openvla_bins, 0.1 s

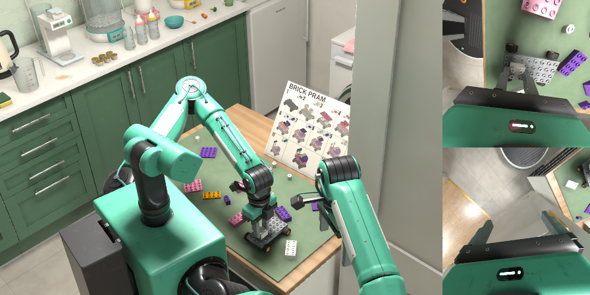R 267 224 1307, 8 81 58, -28 -54 79, 110. L 126 262 1766, 8 81 58, 71 -46 53, 30. Base. Camera 1314, -8 -81 -58

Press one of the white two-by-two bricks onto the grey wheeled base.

128 128 128 128 128 128 255 128 128 128 128 128 128 0 128 128 128
